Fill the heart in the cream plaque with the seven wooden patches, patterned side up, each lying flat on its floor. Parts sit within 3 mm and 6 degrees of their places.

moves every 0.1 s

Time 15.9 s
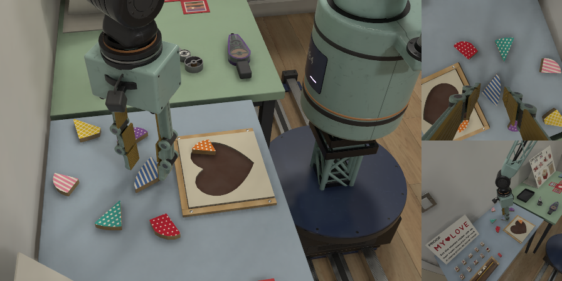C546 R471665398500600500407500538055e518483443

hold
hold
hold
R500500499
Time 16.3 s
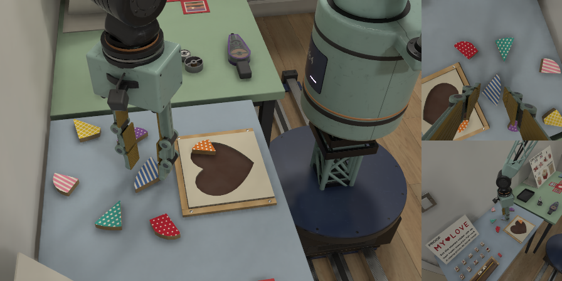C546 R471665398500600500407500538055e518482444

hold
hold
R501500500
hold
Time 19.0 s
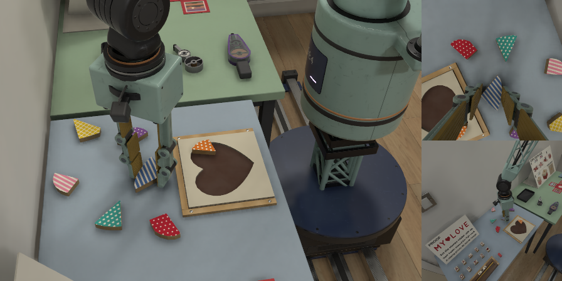C546 R471670398500600500407500538045e516485441

R504485502500505500500
R508484503500512500500
R515485506500522500500
R521487509501531499500
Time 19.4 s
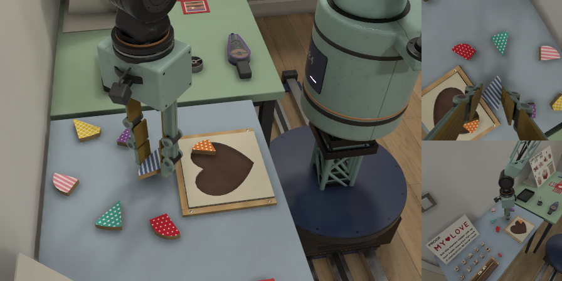C546 R476663399499600499419500558045e520480445

R526490511501536499500
R527492511500539499500
R527496511500539499500
R526497511500539499500
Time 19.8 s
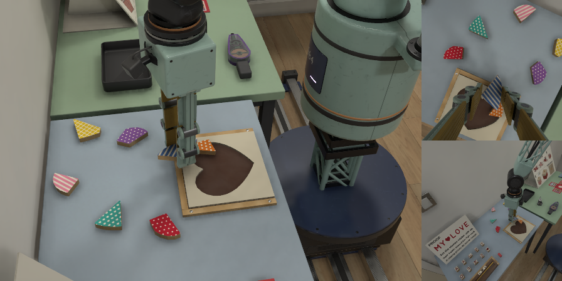C546 R487661404499600499463500593045e528475448

R526499511501539498500
R526500511501539498500
R526502510500539498500
R526503510500538499500
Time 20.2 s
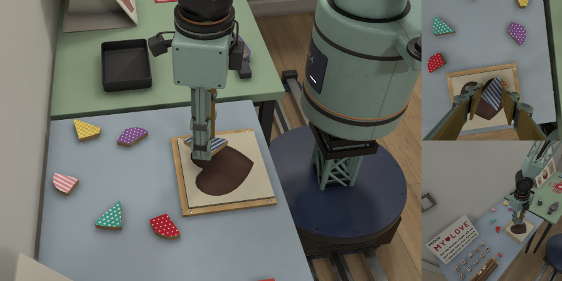C546 R498661408499600499519501598045e533472449

R524506511500536499500
R521508509501531499500
R515510506500523499500
R510509504500514499500
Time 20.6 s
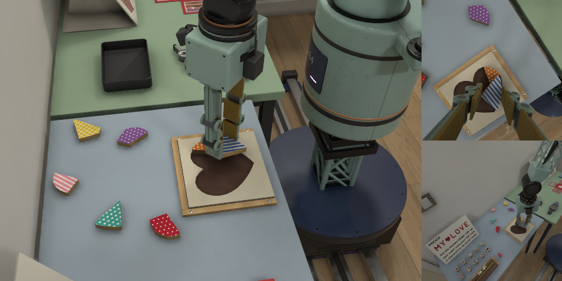C546 R505664412499600500556501583045e536471448

R504505502500506499500
hold
hold
hold
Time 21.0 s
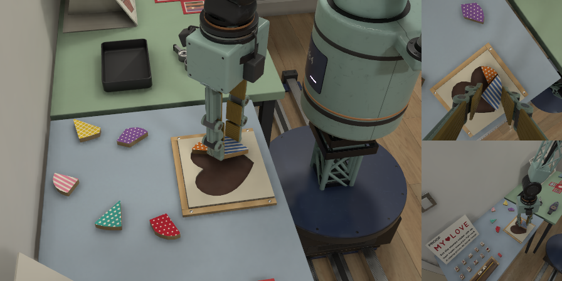C546 R506665412500600500559500581045e535472447

hold
R500501500
hold
R501503500
R501504500
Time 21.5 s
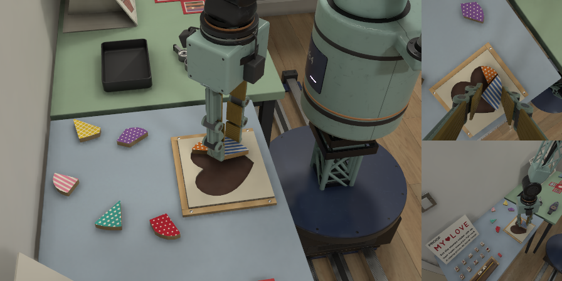C546 R506666412500600500559500581045e535472447

R500505499
R500504498
R500504497
R500504499
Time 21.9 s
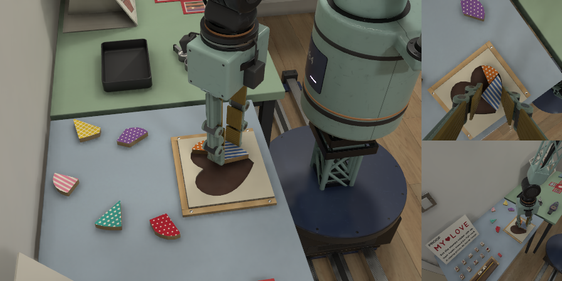C546 R506668411500600500559500581045e534473445

R500504501
R499503502
R499502502
R500502501
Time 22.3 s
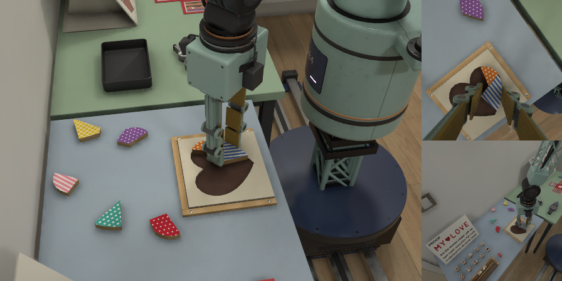C546 R506669412500600500559500581045e533474445

R500501500500500500510
R500501500500500500508
hold
hold
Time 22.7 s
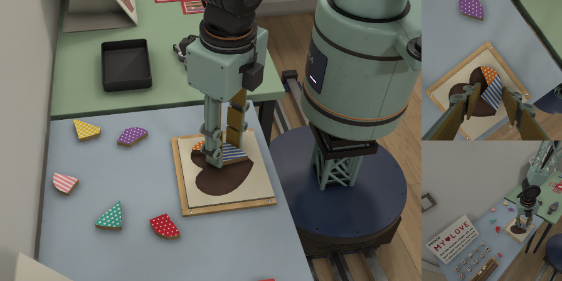C546 R506669412500600500559500581053e533474444

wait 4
R500495500
R499489501500499500500
R493484502500494500500
R485483504500487500500
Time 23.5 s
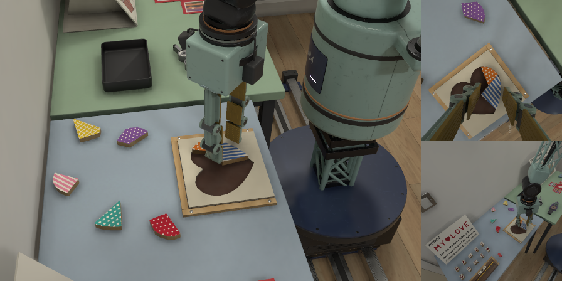C546 R505665412500600500556500583053e534472447

R474484507500478500500
R466487510501470500500
R461492511501466500500
R460495511500466501500
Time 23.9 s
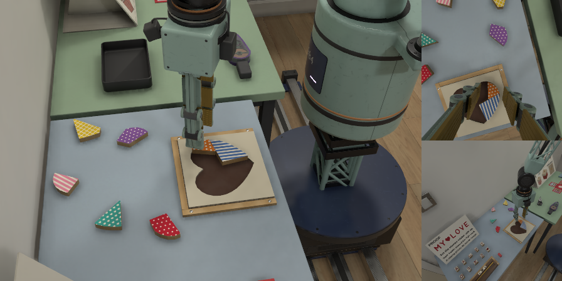C546 R492660416501600500519500598053e530471454

R460497512500466501500
R459499512501465501500
R459502511501465502500
R459505512500464502500
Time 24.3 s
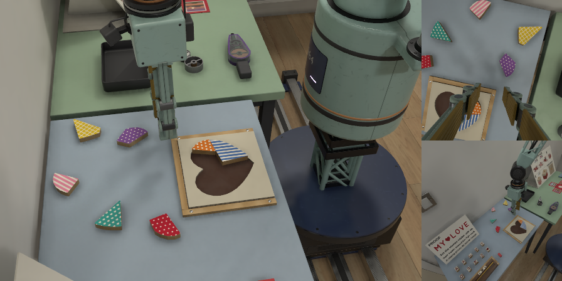C546 R475659421501600500469501595053e521473459

R459507512500464502500
R464511510501470502500
R475515507501478502500
R487512504500488502500
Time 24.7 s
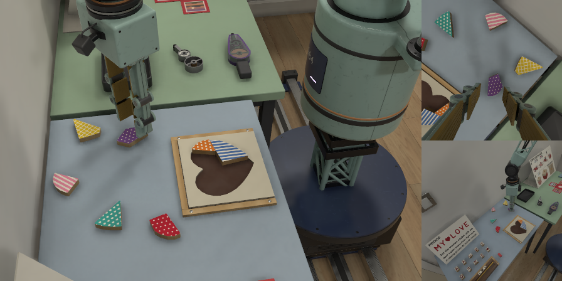C546 R461663425502600500432501573053e511479460

R495506502500496502500
hold
hold
R499501500
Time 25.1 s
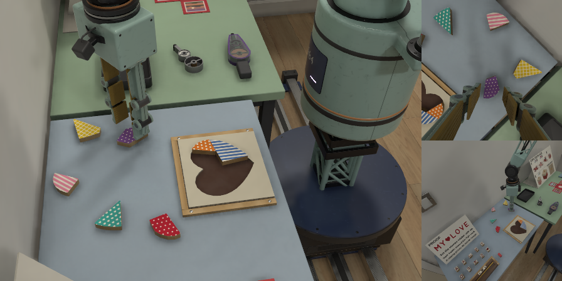C546 R459665425500600500429501570053e510479460

R499505500
R500510500
R500511500
R500509500
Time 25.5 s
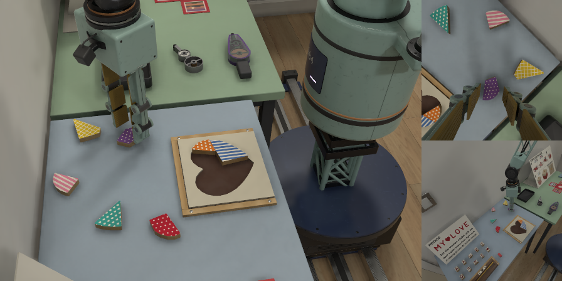C546 R459668425500600500429500570053e508481459

R500506500
R500504500
R500502500
hold
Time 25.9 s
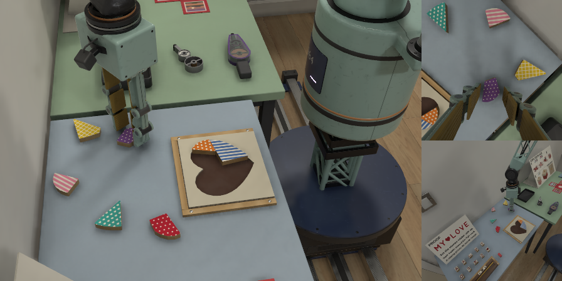C546 R459670425500600500429500570053e507482458

hold
R500500500500499500479
hold
hold
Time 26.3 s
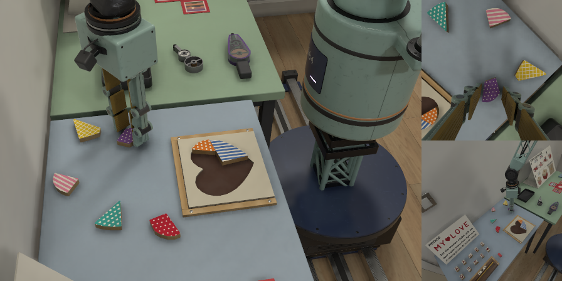C546 R459670425500600500428500570043e507482458

hold
hold
hold
R500500500500500500493
R500500500500500500504
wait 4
R500496500
R501491500
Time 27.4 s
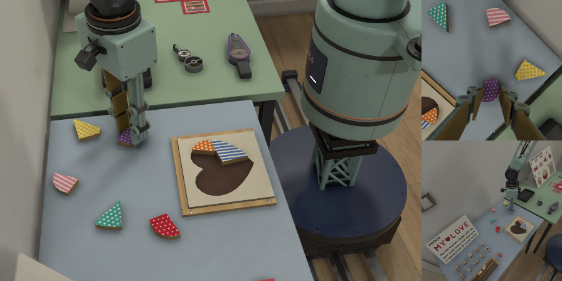C546 R459670425500600500428500570037e507482458

R503487499500496500500
R506487497500491500500
R510488495501483500500
R514488493501475500500
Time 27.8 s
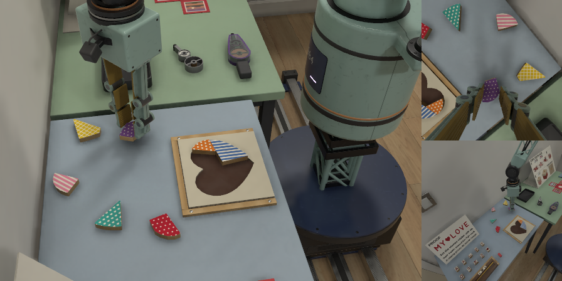C546 R461664424499600500420500560037e511478459

R519490490500467499500
R522492489500462499500
R524494488500458499500
R526495487500455499500
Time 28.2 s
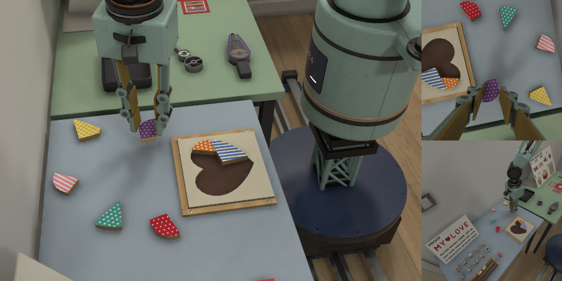C546 R470661420499600500400499510037e519475457

R527497487500454499500
R527498487500454499500
R527499487499454499500
R527501487499453499500
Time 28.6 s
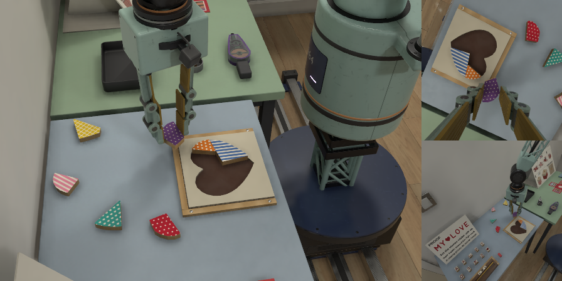C546 R482660414499600501416499445037e525473454

R526502487500454499500
R524504487500457499500
R522506489500463498500
R518507491499469498500
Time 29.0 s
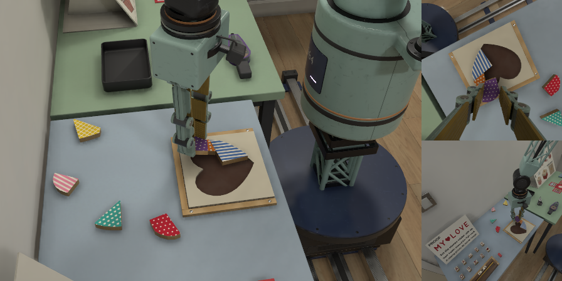C546 R492661409499600501464500407037e531473449

R513507493499476499500
R509508496499484499500
R505507498500492499500
hold
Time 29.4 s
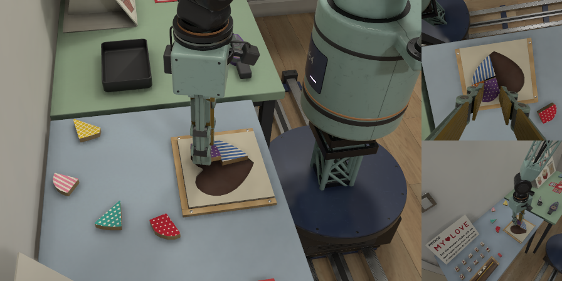C546 R496665407500600500489500401037e531474446

hold
hold
hold
hold
R499501500
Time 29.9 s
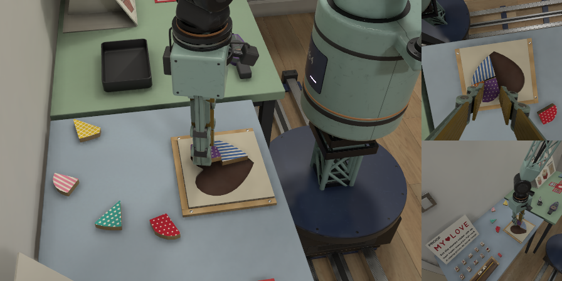C546 R496665407500600500489500401037e530474446

R499503500
R500504500
R501504500
R501504501
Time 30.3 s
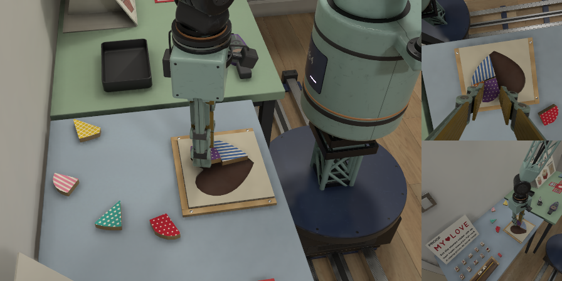C546 R496666407500600500489500401037e530475445

R500504501
R500503500
R500502500
R500501500500500500510
